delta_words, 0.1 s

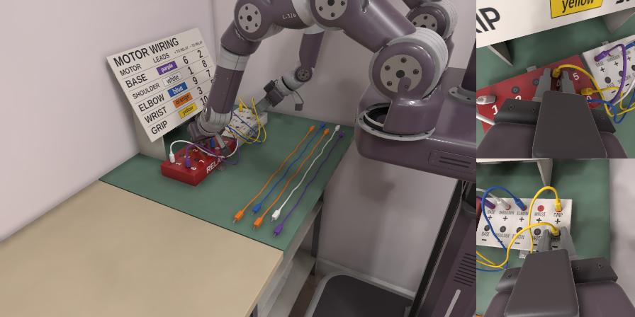R 50 506 1156, -69 69 21, 28 -1 96, 22. L -145 505 937, -35 69 64, 87 0 49, 22. Base. Camera 565, -2 53 85, 100 4 0

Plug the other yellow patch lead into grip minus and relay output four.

R left 1 down 1 tipaway 0 L down 1 tipaway 0 open 1 B500500500
